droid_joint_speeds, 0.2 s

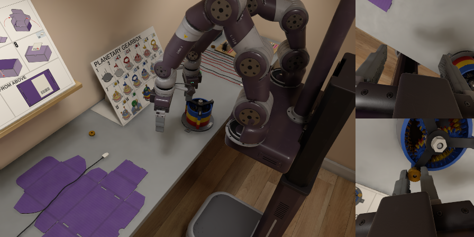R joints -27 18 47 84 -1 30 165, 395 -17 112, 0 -1 -100, -68 73 -1, 22. L joints 12 13 13 128 0 26 13, 345 249 198, 0 0 -100, 42 -91 0, 94. Torso joints 794. Base. Camera -106 932 948, 37 -64 -67, -83 -55 7

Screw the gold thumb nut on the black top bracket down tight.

[-0.01, 0.00, 0.00, 0.01, -0.02, -0.01, -0.46, 0.85, 0.00, 0.00, 0.00, 0.00, 0.00, 0.00, 0.00, 0.00, 0.000, 0.000, 0.000, 0.00]
